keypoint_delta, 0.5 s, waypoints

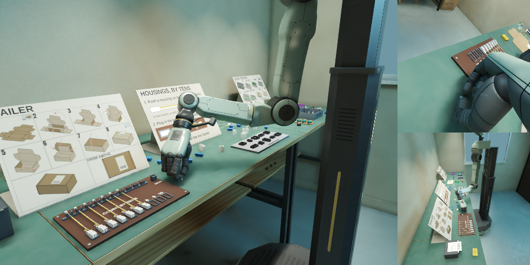R -66 372 792, 0 100 0, -35 0 -94, 2, tips 22 41 129, 24 71 130, 8 52 89, -13 49 80. Base. Camera 1157, 0 26 96, 100 2 0

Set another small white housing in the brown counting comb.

R501506499499499495502499503t500501500i500500500m500501500r500500500 B500500500
